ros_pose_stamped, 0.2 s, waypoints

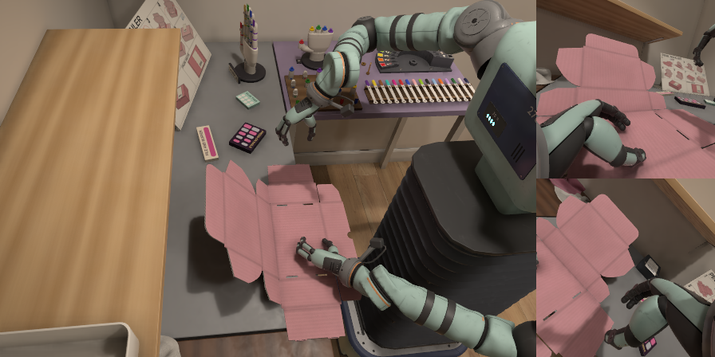R 443 -184 167, -11 4 -99, 99 3 -11, 47, tips 13 10 105, 18 69 105, 4 69 105. L 418 25 19, 3 -84 -54, -99 3 -11, 41, tips 13 -13 105, 18 -67 105, 5 -67 105. Base. Camera 625 476 837, -11 -62 -77, -99 11 5
right_pose: {position: {x: 0.4432, y: -0.1844, z: 0.1667}, orientation: {x: -0.695, y: -0.717, z: 0.024, w: 0.051}}
right_gripper: {position: 0.0470}
right_thumb: {thumb_x: 0.0128, thumb_y: 0.0095, thumb_z: 0.1046}
right_index: {index_x: 0.0179, index_y: 0.0692, index_z: 0.1054}
right_middle: {middle_x: 0.0036, middle_y: 0.0690, middle_z: 0.1053}
left_pose: {position: {x: 0.4179, y: 0.0251, z: 0.0190}, orientation: {x: 0.592, y: -0.649, z: 0.366, w: 0.308}}
left_gripper: {position: 0.0414}
left_thumb: {thumb_x: 0.0135, thumb_y: -0.0129, thumb_z: 0.1048}
left_index: {index_x: 0.0176, index_y: -0.0667, index_z: 0.1053}
left_middle: {middle_x: 0.0047, middle_y: -0.0672, middle_z: 0.1054}
base: {forward: 0.0000, left: 0.0000, turn_left: 0.000}

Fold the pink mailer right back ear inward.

right_pose: {position: {x: 0.4548, y: -0.1956, z: 0.1442}, orientation: {x: -0.662, y: -0.744, z: -0.018, w: 0.090}}
right_gripper: {position: 0.0400}
right_thumb: {thumb_x: 0.0128, thumb_y: 0.0155, thumb_z: 0.1046}
right_index: {index_x: 0.0179, index_y: 0.0652, index_z: 0.1054}
right_middle: {middle_x: 0.0036, middle_y: 0.0670, middle_z: 0.1053}
left_pose: {position: {x: 0.4187, y: 0.0249, z: 0.0343}, orientation: {x: 0.593, y: -0.653, z: 0.356, w: 0.309}}
left_gripper: {position: 0.0472}
left_thumb: {thumb_x: 0.0125, thumb_y: -0.0089, thumb_z: 0.1048}
left_index: {index_x: 0.0176, index_y: -0.0697, index_z: 0.1053}
left_middle: {middle_x: 0.0044, middle_y: -0.0690, middle_z: 0.1058}
